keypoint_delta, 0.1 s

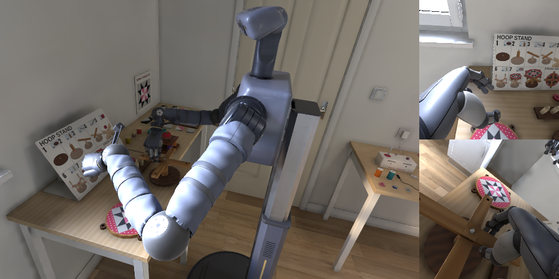R -205 689 1032, 8 100 -3, -19 -2 -98, 24, tips 15 26 124, 24 65 125, 6 65 125, -10 43 56, -22 42 51. L -341 539 731, -1 77 64, 100 1 0, 42, tips 15 -18 124, 24 -75 125, 6 -75 125, -10 -40 66, -21 -39 59. Base. Camera 1650, 4 48 88, 100 -8 0

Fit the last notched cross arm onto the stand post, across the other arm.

R502500505497500484502500514t502522493i499490497m499488495r500500500l500500500 L500500500t500500500i500499500m500500500l500500500 B500500500
